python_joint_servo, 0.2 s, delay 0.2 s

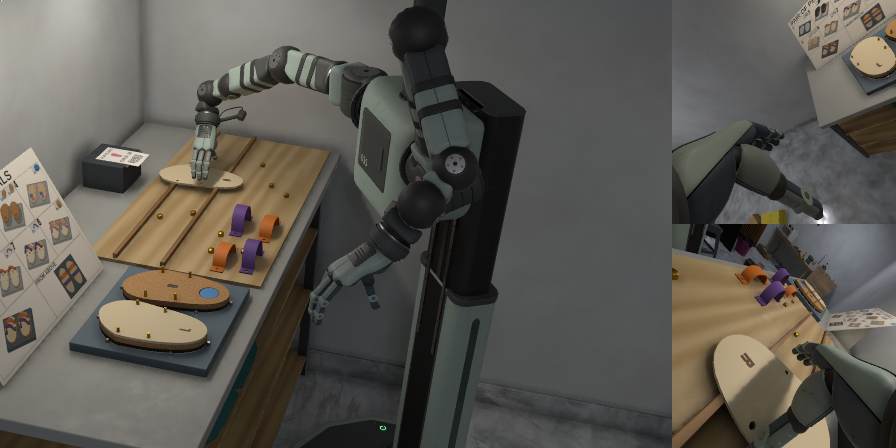R joints 87 74 26 39 -13 -80 -120, 322 -603 44, -5 6 -100, 42 91 3, 81, tips 13 -29 92, 18 106 93, 3 107 94, -11 108 91. L joints 159 1 -75 134 -57 -13 -44, 327 415 297, -1 -1 -100, -100 -1 1, 81, tips 13 10 103, 18 -89 104, 3 -90 105, -11 -90 102. Torso joints 764. Base. Camera 765 1451 1051, -32 -82 -48, -94 32 9
right.servo_j([1.515, 1.298, 0.448, 0.689, -0.231, -1.404, -2.093])
right.gripper.move(0.081)
right.move_thumb(0.013, -0.029, 0.092)
right.move_index(0.018, 0.106, 0.093)
right.move_middle(0.003, 0.107, 0.094)
right.move_ring(-0.011, 0.108, 0.091)
left.servo_j([2.771, 0.024, -1.307, 2.335, -0.991, -0.226, -0.765])
left.gripper.move(0.081)
left.move_thumb(0.013, 0.010, 0.103)
left.move_index(0.018, -0.089, 0.104)
left.move_middle(0.003, -0.090, 0.105)
left.move_ring(-0.011, -0.090, 0.102)
torso.move(0.764)
base.move(0.000, 0.000, 0.000)

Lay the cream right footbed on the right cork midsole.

right.servo_j([1.239, 1.263, 0.731, 0.589, -0.146, -1.422, -2.185])
right.move_thumb(0.013, -0.028, 0.092)
right.move_middle(0.003, 0.108, 0.094)
right.move_ring(-0.011, 0.109, 0.090)
